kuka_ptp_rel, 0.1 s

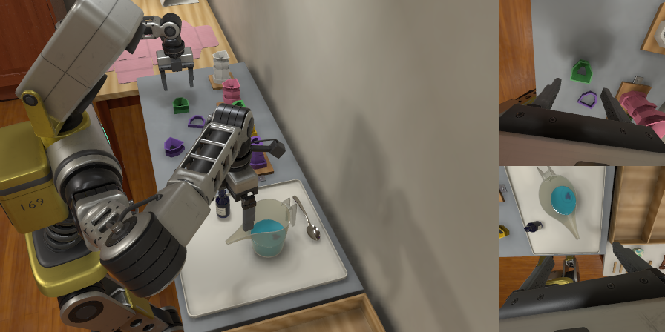R joints -4 123 27 127 -51 86 -135, 294 -276 1122, 0 0 -100, 0 -100 0, 110. L joints 83 75 -81 100 89 -92 -79, 416 403 965, 0 0 -100, 97 -24 0, 75. Torso joints 417. Base. Camera 45 -815 1806, 33 63 -70, 89 -46 1

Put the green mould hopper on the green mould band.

L: PTP_REL {A1 -0.50, A2 -0.01, A3 -0.17, A4 -0.03, A5 -0.23, A6 0.62, A7 -0.02}
